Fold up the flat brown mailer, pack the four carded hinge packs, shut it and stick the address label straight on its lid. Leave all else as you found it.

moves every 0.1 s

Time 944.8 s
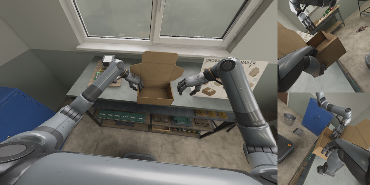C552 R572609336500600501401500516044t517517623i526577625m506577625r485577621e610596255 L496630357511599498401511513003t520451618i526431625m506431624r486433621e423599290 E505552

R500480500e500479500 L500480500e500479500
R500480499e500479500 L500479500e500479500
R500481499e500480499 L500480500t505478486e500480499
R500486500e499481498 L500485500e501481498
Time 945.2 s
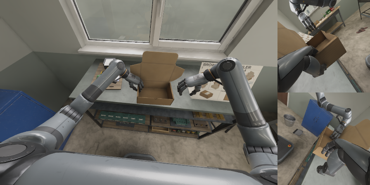C552 R572610336500600501401500516044t517517623i526577625m506577625r485577621e610596255 L496630357511599498401511513003t520451618i526431625m506431624r486433621e423599290 E505552

R500493500
L500499499
hold
hold
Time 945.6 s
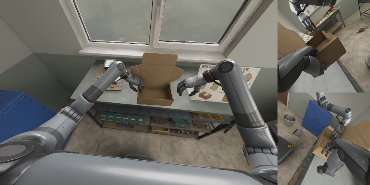C552 R572611336500600501401500516044t517517623i526577625m506577625r485577621e610597255 L496632357511599498401511512003t520450618i526431625m506431624r486433621e423599289 E505552

hold
Lt505477485i499515496
B501500505
B504500513
B508500525
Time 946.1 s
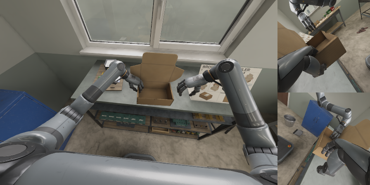C552 R572611336500600501401500516044t517517623i526577625m506577625r485577621e610597256 L496631357511599498401511513003t520450618i526431625m506431624r486433621e422599290 E505552

R498500502 L498500502 B511500536
B514501546
B516501554
R498500501 L498500500 B519501561
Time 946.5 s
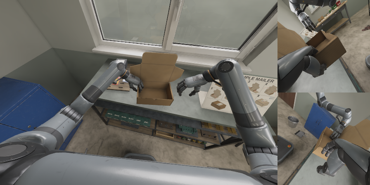C552 R572611336500600501401500516044t517517623i526577625m506577625r485577621e609597258 L496631357510599498401511513003t520450618i526431625m506431624r486433621e421599289 E505552

B521501567
B523502573
B524502577
B525502580
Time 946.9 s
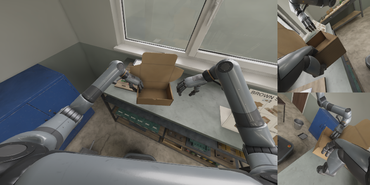C552 R572611337500600501401500516044t517517623i526577625m506577625r485577621e608597260 L496631357511599498401511513003t520450618i526431625m506431624r486433621e420599289 E505552

B525502581
R499499499 L499499499i499514497r500503500 B525502582
B525502579
B524502576
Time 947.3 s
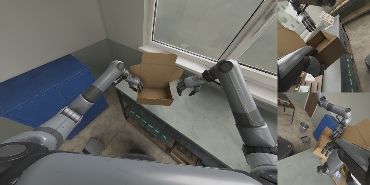C552 R572611336500600501401500516044t517517623i526577625m506577625r485577621e610597255 L496631357511599498401511512003t520450618i526430625m506431624r486433621e422599289 E505552

B523502572
Lr500504499 B521502567
B519502560
B516501552
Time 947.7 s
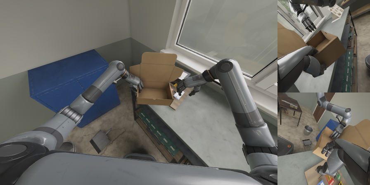C552 R572611336500600500401500516044t517517623i526577625m506577625r485577621e610596255 L496632357511599498401511512003t520450618i526430625m506431624r486433621e422599289 E505552

B514501543
R501499498 B511501535
L502499499 B508501526
R501500498 B505501515
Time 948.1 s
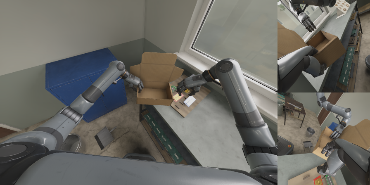C552 R572611336500600501401500516044t517517623i526577625m506577625r485577621e610596255 L496632357511599498401511512003t520450618i526430625m506431624r486433621e423599289 E505552

R502500498 L502499499 B502501504
R502499498 B501501494
B502501484
B504501474
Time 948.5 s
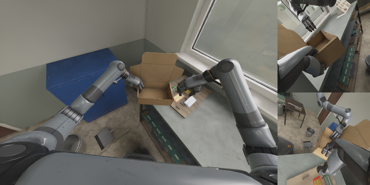C552 R572611336500600501401500516044t517517623i526577625m506577625r485577621e610597255 L496631357511599498401511512003t520450618i526430625m506431624r486433621e423599290 E505552

R501501500 L501500500 B505500463
B506500454
L502499500 B508500446
B509500439
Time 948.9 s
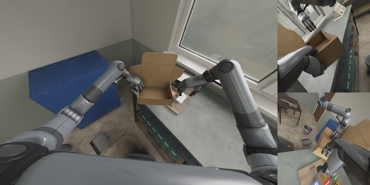C552 R573611336500600501401500516044t517517623i526577625m506577625r485577621e611596252 L497632357511599498401511512003t520450618i526430625m506431624r486433621e425599291 E505552

R501500499 B510500432
B511500426
R501500500 L501500500 B512500421
R501500500 B513500416
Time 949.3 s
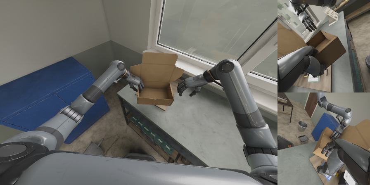C552 R573611336500600501401500516044t517517623i526577625m506577625r485577621e611597252 L497631357511599498401511512003t520450618i526430625m506431624r486433621e425599293 E505552

B513500414
B513499413
B512499413
B512499415
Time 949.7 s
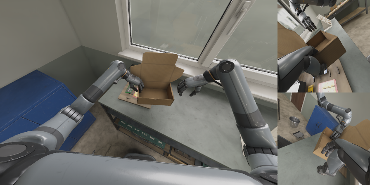C552 R573611336500600501401500516044t517517623i526577625m506577625r485577621e610596254 L497631357511599498401511512003t520450618i526430625m506431624r486433621e423599290 E505552

B512499419
B512500424
B511500429
B510500435
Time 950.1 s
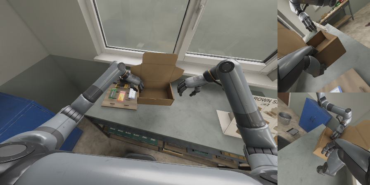C552 R573611336500600501401500516044t517517623i526577625m506577625r485577621e610596254 L497631357511599498401511513003t520450618i526430625m506431624r486433621e423599290 E505552

L499499499 B509500442
R499499499 B508500452
B506500461
B505500471
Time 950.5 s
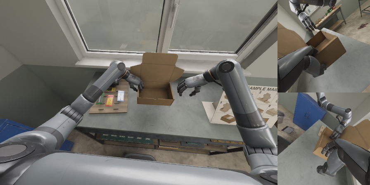C552 R573611336500600501401500516044t517517623i526577625m506577625r485577621e610597254 L497631357511599498401511513003t520450618i526430625m506431624r486433621e423599290 E505552

L498500499 B503500481
R498499500 B502500492
L498499500
Lt504478485r500505499
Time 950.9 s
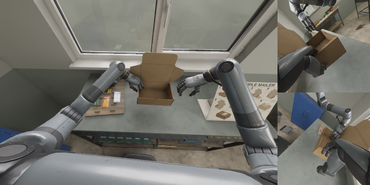C552 R572611336500600501401500516044t517517623i526577625m506577625r485577621e610597255 L496631357511599498401511513003t520450618i526430625m506431624r486433621e423599290 E505552

R499500500
hold
hold
hold
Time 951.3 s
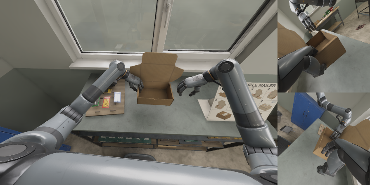C552 R572611336500600501401500516044t517517623i526577625m506577625r485577621e610597255 L496631357511599498401511513003t520450618i526430625m506431624r486433621e423599290 E505552

R494510496 L494511494
R488521492500501500500 L488522489500499499500
R485526489 L484527486500498499500
R484525489 L485526486500498500500
